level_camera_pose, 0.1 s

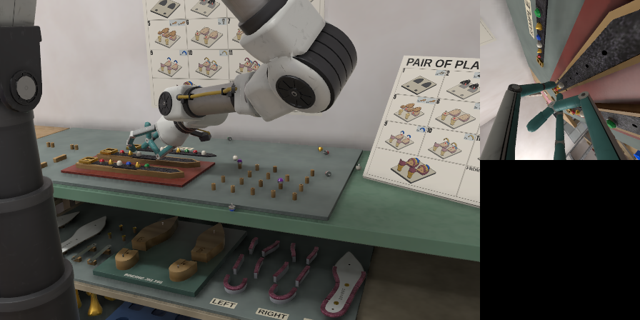R -261 315 1105, -64 49 59, -40 45 -80, 40, tips 0 -17 200, -38 -22 123, -16 9 200. Base. Camera 361, -1 30 95, 100 3 0
R435579526436549559460545420040t500500500i500500500m500500500 B500500500

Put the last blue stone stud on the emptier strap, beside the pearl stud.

R440577518446556563451539422040m499500500
